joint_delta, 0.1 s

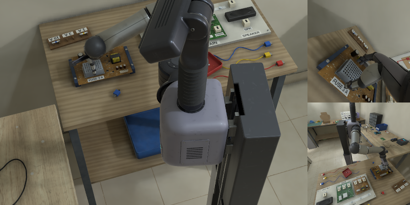R joints 90 101 70 119 43 79 -75, 347 -464 57, 0 1 -100, 24 -97 -1, 67, tips 13 0 105, 20 79 106, 6 79 105, -8 34 55. Torso joints 825. Base. Camera 161 721 1365, -2 -61 -80, -100 5 -2

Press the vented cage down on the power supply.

R530524552564535584476499t500500500i500501500r500500500
